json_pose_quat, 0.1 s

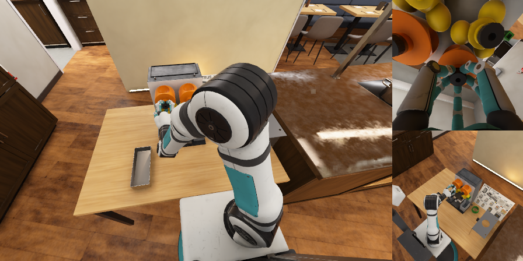R 582 243 327, 100 1 0, -1 92 39, 27, tips 0 -21 145, 21 -7 145, 14 17 146, -12 18 145, -20 -6 145. Base. Head -9 52. Camera 17 177 823, 61 -9 -78, -15 -99 0
{"arm": {"position": [0.582, 0.243, 0.327], "rotation": [0.692, 0.137, 0.694, 0.142], "gripper": 0.027, "thumb": [0.000, -0.021, 0.145], "index": [0.021, -0.007, 0.145], "middle": [0.014, 0.017, 0.146], "ring": [-0.012, 0.018, 0.145], "little": [-0.020, -0.006, 0.145]}, "base": [0.000, 0.000, 0.000], "head": [-0.150, 0.900]}

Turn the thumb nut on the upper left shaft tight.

{"arm": {"position": [0.581, 0.244, 0.328], "rotation": [0.667, 0.231, 0.669, 0.234], "gripper": 0.012, "thumb": [0.000, 0.001, 0.131], "index": [-0.008, 0.003, 0.124], "middle": [-0.007, -0.007, 0.123], "ring": [0.007, -0.007, 0.124], "little": [0.009, 0.003, 0.125]}}
